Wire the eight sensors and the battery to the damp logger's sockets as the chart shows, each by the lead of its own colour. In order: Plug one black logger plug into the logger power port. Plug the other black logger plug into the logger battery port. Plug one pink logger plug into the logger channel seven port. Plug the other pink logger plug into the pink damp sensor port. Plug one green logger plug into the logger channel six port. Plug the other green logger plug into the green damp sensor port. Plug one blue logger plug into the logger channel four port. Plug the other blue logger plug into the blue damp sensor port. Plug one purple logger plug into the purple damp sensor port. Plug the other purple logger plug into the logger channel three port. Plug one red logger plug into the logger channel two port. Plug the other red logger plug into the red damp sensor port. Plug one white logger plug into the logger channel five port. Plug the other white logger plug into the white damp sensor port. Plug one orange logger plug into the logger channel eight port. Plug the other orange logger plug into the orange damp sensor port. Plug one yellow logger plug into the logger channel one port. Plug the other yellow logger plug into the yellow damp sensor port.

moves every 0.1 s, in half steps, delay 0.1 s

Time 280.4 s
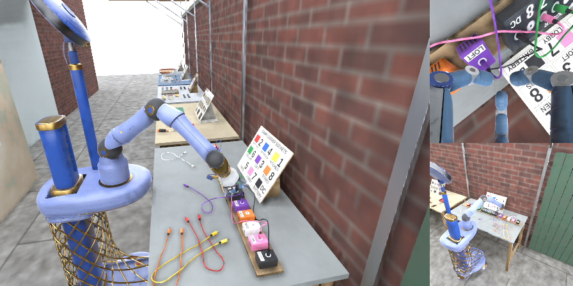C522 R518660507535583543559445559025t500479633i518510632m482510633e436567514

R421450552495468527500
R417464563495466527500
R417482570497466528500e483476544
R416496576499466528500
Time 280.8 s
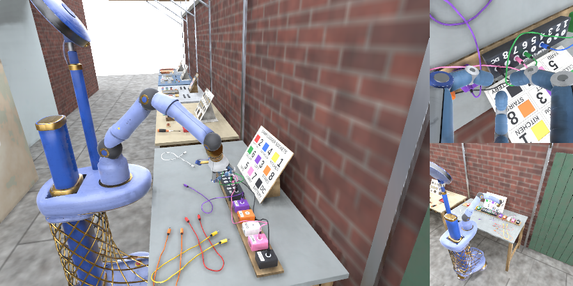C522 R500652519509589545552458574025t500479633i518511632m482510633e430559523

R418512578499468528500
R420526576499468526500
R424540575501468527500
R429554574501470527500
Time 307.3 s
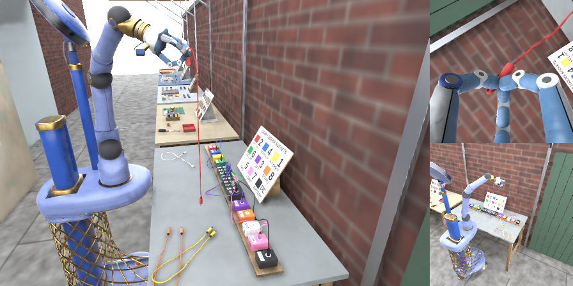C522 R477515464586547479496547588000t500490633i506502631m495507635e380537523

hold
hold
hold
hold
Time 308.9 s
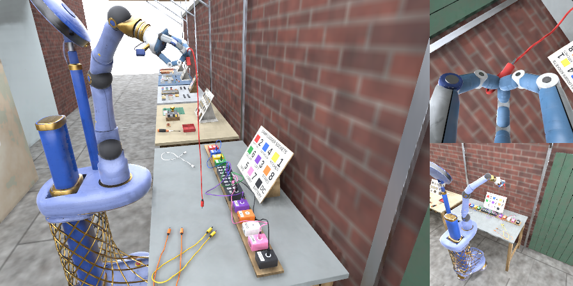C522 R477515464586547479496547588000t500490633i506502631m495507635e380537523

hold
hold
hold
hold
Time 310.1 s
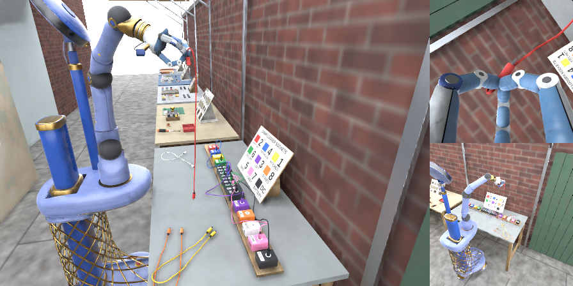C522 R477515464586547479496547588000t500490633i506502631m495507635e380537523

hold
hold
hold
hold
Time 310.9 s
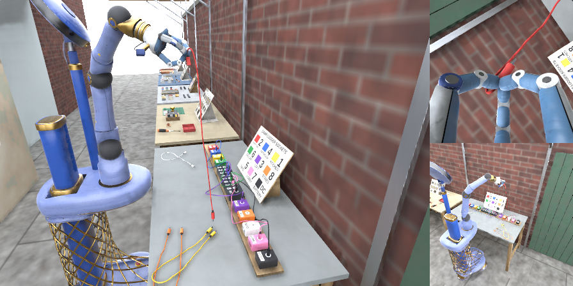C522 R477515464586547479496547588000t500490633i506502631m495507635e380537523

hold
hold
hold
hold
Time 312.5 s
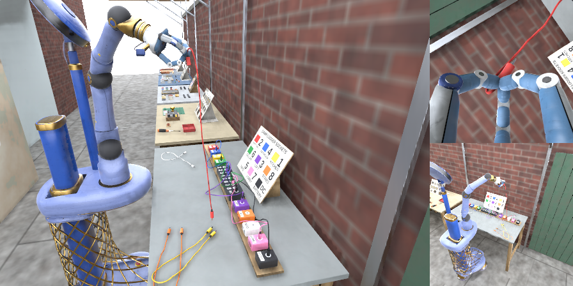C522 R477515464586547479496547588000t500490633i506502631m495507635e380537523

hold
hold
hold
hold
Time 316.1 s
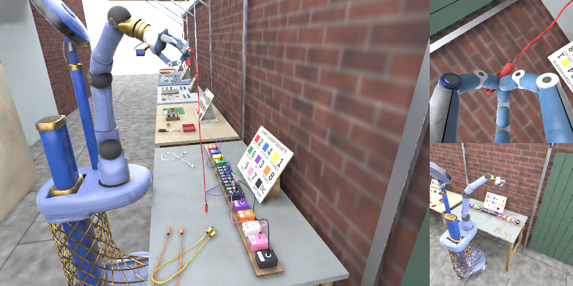C522 R477515464586547479496547588000t500490633i506502631m495507635e380537523

hold
hold
hold
hold
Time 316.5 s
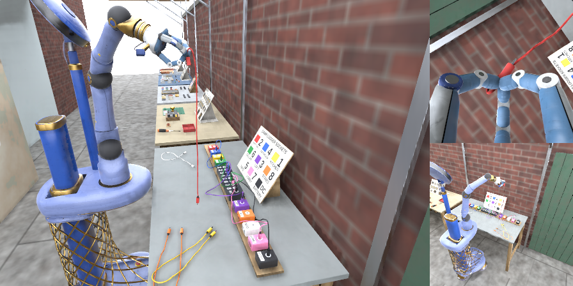C522 R477515464586547479496547588000t500490633i506502631m495507635e380537523

hold
hold
hold
hold
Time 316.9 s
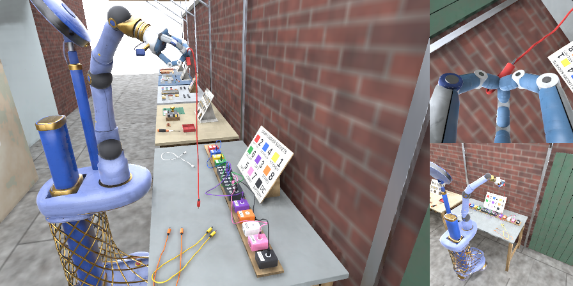C522 R477515464586547479496547588000t500490633i506502631m495507635e380537523

hold
hold
hold
hold
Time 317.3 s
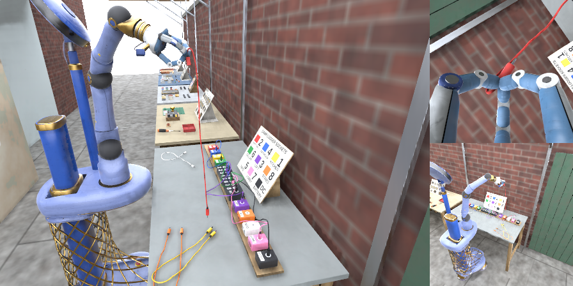C522 R477515464586547479496547588000t500490633i506502631m495507635e380537523

hold
hold
hold
hold
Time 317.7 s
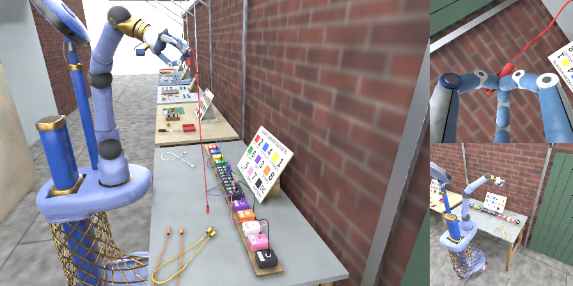C522 R477515464586547479496547588000t500490633i506502631m495507635e380537523

hold
hold
hold
hold
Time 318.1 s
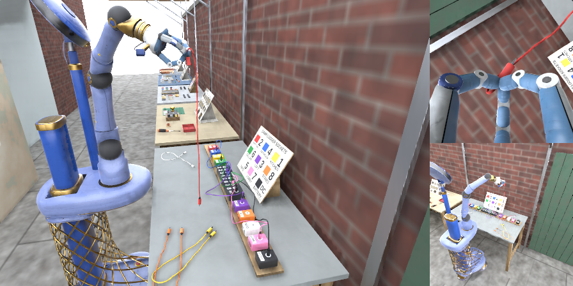C522 R477515464586547479496547588000t500490633i506502631m495507635e380537523

hold
hold
hold
hold
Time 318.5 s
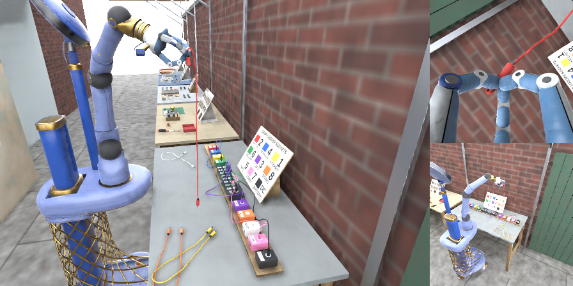C522 R477515464586547479496547588000t500490633i506502631m495507635e380537523

hold
hold
hold
hold
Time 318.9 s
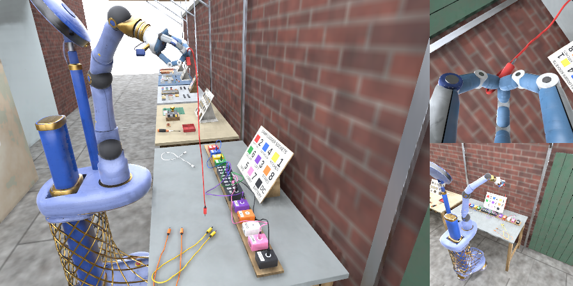C522 R477515464586547479496547588000t500490633i506502631m495507635e380537523

hold
hold
hold
hold
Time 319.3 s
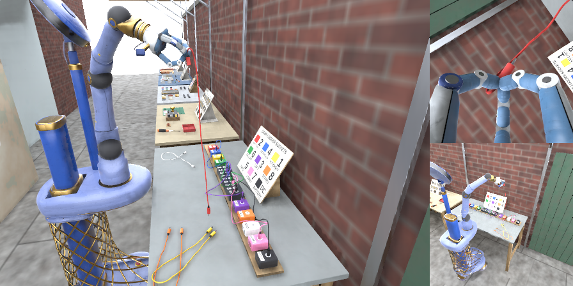C522 R477515464586547479496547588000t500490633i506502631m495507635e380537523

hold
hold
hold
hold
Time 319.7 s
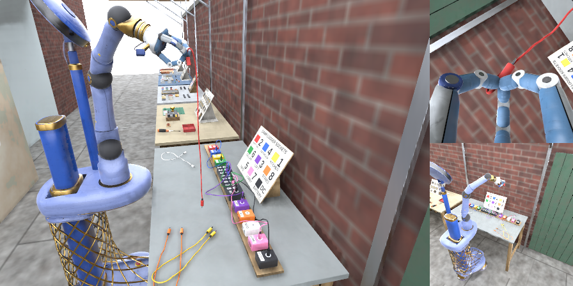C522 R477515464586547479496547588000t500490633i506502631m495507635e380537523

hold
hold
hold
hold
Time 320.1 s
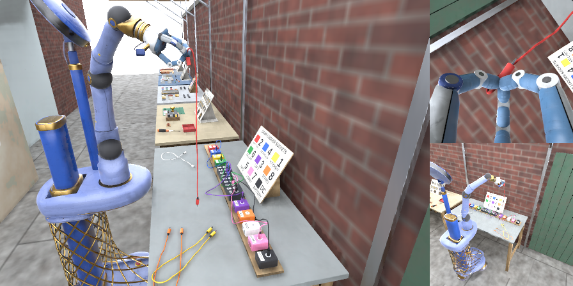C522 R477515464586547479496547588000t500490633i506502631m495507635e380537523

hold
hold
hold
hold
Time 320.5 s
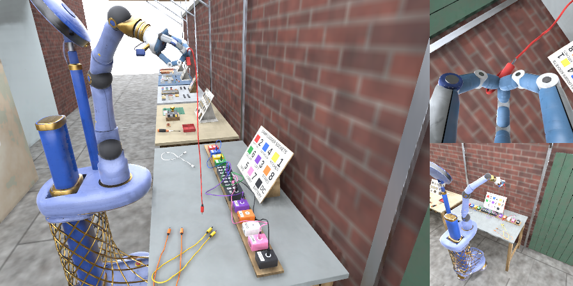C522 R477515464586547479496547588000t500490633i506502631m495507635e380537523

hold
hold
hold
hold
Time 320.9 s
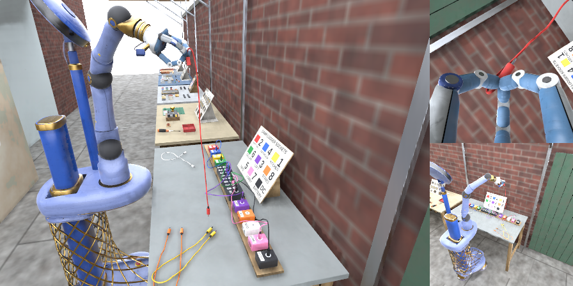C522 R477515464586547479496547588000t500490633i506502631m495507635e380537523

R499502506502500502500
R497506514503500505500
R495510524504500509500
R492514533508500514500
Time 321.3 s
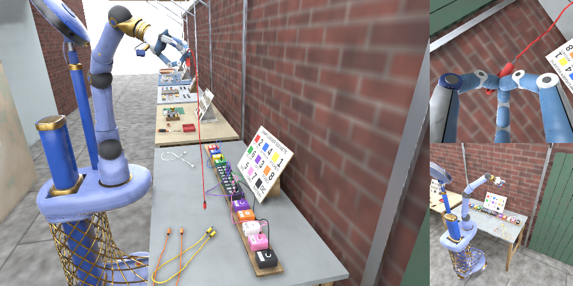C522 R477516467584551480495545589000t500490633i506502631m495507635e380537523

R490520543509500516500
R491522549509500518500t500512491i488495490m516487483
R488522553509498518500t500513491i486494489m518486482
R488522551509498518500t500514489i485493487m519485479
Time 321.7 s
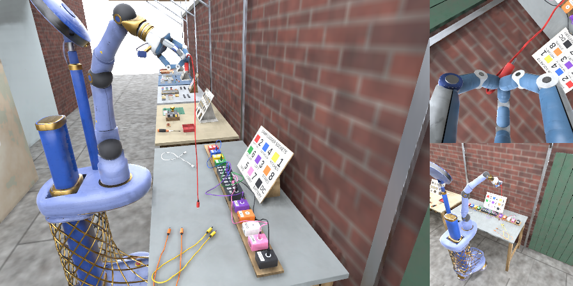C522 R475521476578560483490539592000t500490633i506502631m495507635e379537525

R489524549508500520500
R488524551508500520500
R488524551506498520500
R488526551506498522500
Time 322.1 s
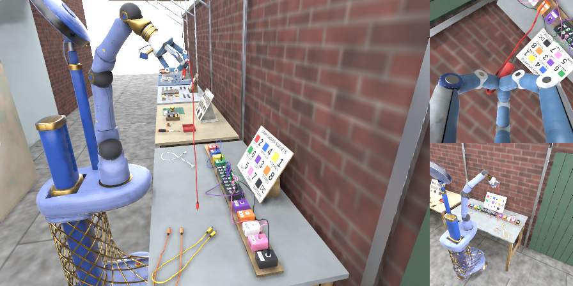C522 R471527489568573487484531594000t500490633i506502631m496507635e378537528

R491528549508500524500
R493530546508500524500
R493536546507500526500
R495544548507498528500
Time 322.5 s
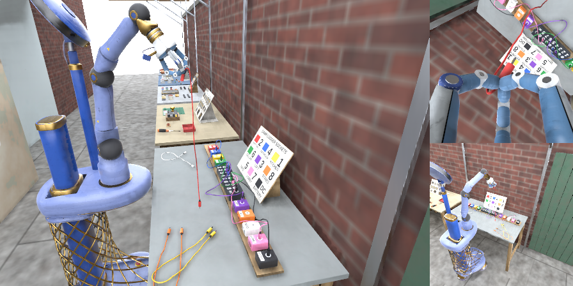C522 R469534499554584491480523595000t500490633i506502631m496507635e380537528

R498560551506498534500
R502576553505500540500
R505596556504500542500
R510612555505500540500
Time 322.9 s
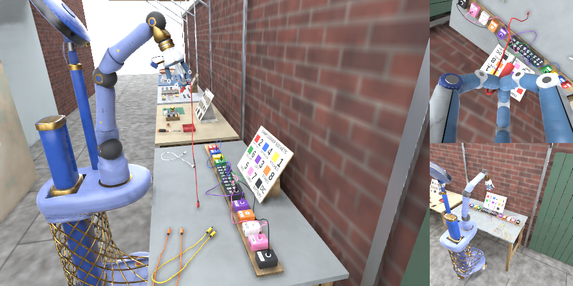C522 R469551511529595494475514596000t500490633i506502631m496507635e385537526

R510624553504500533500
R513626549502500523500
R513626551499500514500
R511626557497500507500
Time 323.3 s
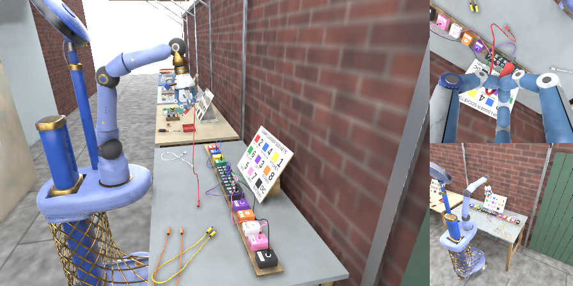C522 R471579522510599494473508596000t500490633i506502631m496507635e386538527

R510622563496500501500
R507616569495502495500
R504614576494500491500
R501610580494500487500
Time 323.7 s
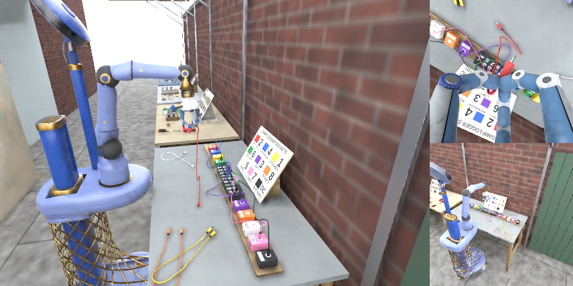C522 R472605537511599490473513595000t500491632i506501631m497507635e385537530

R501606580494500478500m518484480
R501600578496500469500
R505596578501500462500t500513491
R512592576504500456500
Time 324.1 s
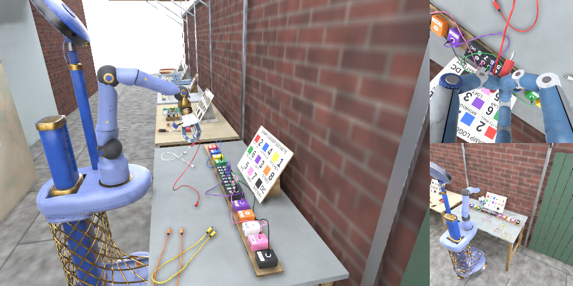C522 R473628554531594486477522595000t500493631i507500630m499506634e386537532

R524586574507500454500e546508495
R536582578510498459500e577518501
R556574580510498467500m515486481e600532519
R576568580509498475500
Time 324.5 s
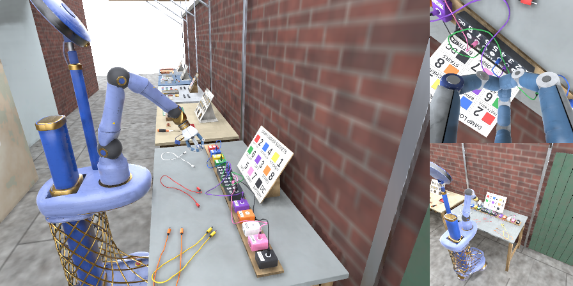C522 R482646570556583491482523596000t500493631i507500631m499506634e402542534

R597556570507500485500
R607546555504500491500m515486482
R600546540t500509494i487497491m511488486
R584550528t500504498i492500496m505491492
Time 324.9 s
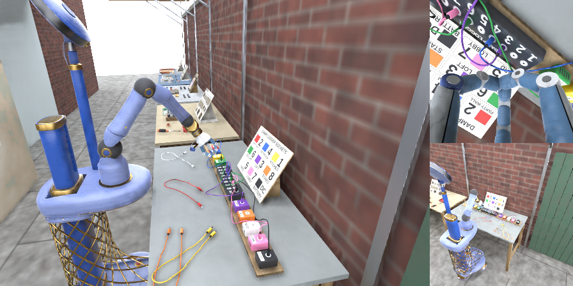C522 R502658583561579493483522596000t500493631i507500631m499506634e425555540

R560548516t500499500i498504500m499495497
R541542508t500499500
R526530503m500495497
R517520497
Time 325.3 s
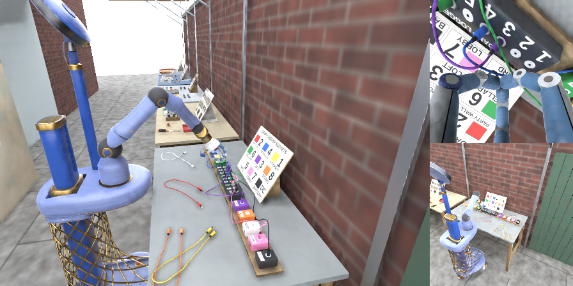C522 R512667586561579493483521596000t500490632i508503632m495504633e434565543

R507510497
Ri498501499
R502498500
Rt500502499
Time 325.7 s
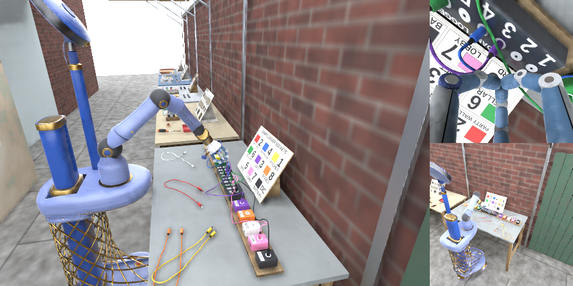C522 R513669586562578494483521596000t500491632i508503632m495503633e435566544

R500498498
R493490495498500502500t500499500i501502500m498500499
R486478489495500503500t500493501i507506501m491504500
R472462478491498504500t500489501i510508501m486507500
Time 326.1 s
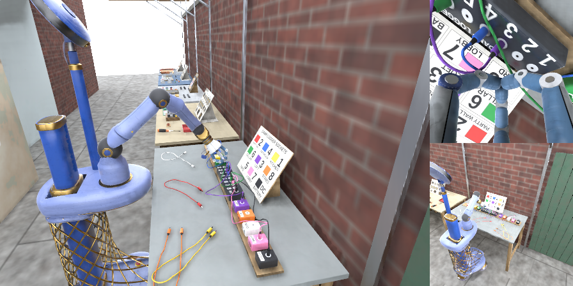C522 R511666585561579492483523596005t500489632i510505632m492504632e433564543

R458450465486496508500t500490501i509506501
R445442449480494510500
R435444435475494514500t500498500e441448466
R430456419473494515500
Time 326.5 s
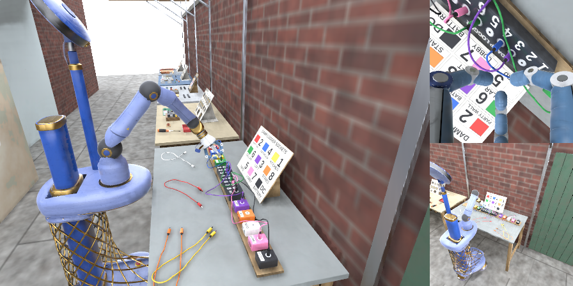C522 R502656576558580486478532592026t500479633i518511633m481510633e426556540

R430470411472492517500m501500500
R432490408474492519500i500499500m501500500
R437508404474494519500t500501500i499499500
R443528405474494519500
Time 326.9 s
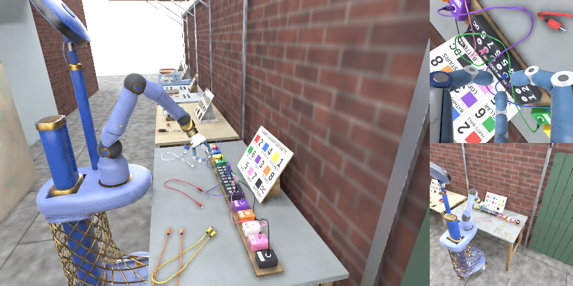C522 R485652554548583471467548581026t500479633i518511633m482510633e410545532

R449544407474494519500
R456560410476494520500
R466572420478494518500
R476580432483496515500e560534483
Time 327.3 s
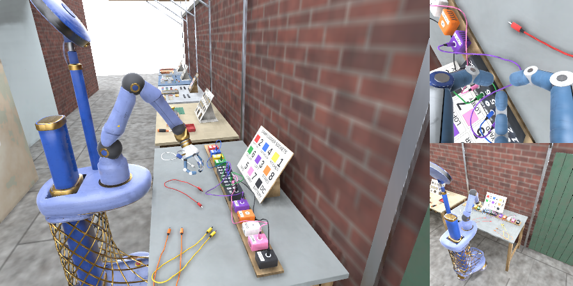C522 R475665535539583459455556570025t500480633i518510633m482510633e414547530

R482580444488498512500e567542482
R490570457493498507500
R495556471495498503500
R496540481
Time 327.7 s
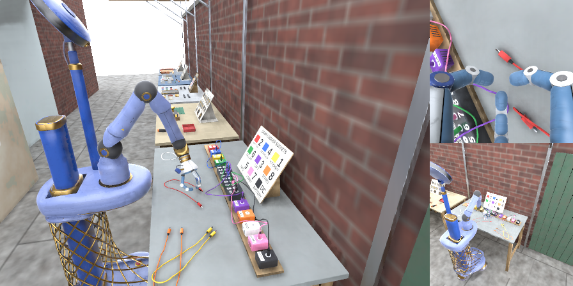C522 R473680525534582454451557566025t500480633i518510633m482510633e426556527

R498524489
R499510496
R500502498
hold
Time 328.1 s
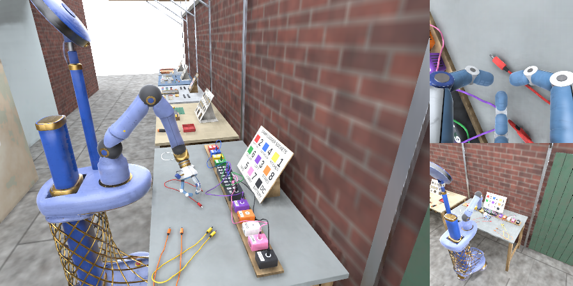C522 R472683523534582454451557566025t500480633i518510633m482510633e429558527

hold
R505508495500502500500
R511520486
R514532480
R516538479
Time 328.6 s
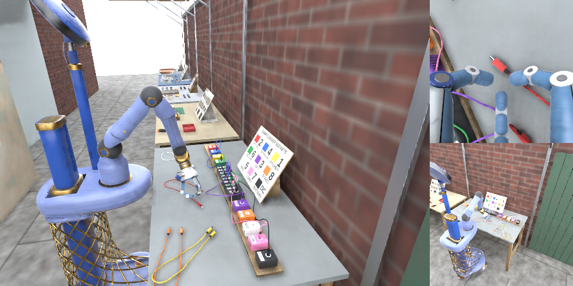C522 R474686521534582454451557566025t500480633i518510633m482510633e432561526

R511536484500500498500
R506528491
R503518496
R502510500t500502500i498499500m503499500
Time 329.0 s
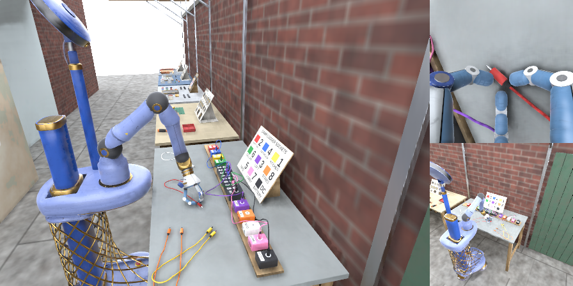C522 R476693518534582454452557566024t500480633i518509632m482510632e437566525

R502512500t500505500i496499500m504498500
R502512498m505499501
Rt500504500i495501501
Rt500499500i495501501m505500500
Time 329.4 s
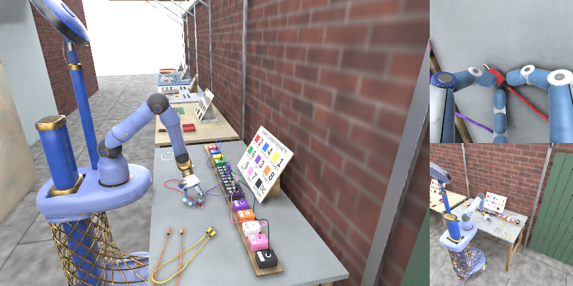C522 R476694519534582454451557566017t500484633i516506632m485506633e437566525

Ri495501501m506499500
Ri495500500
Ri495501500m505500500
Ri495501501m505500500
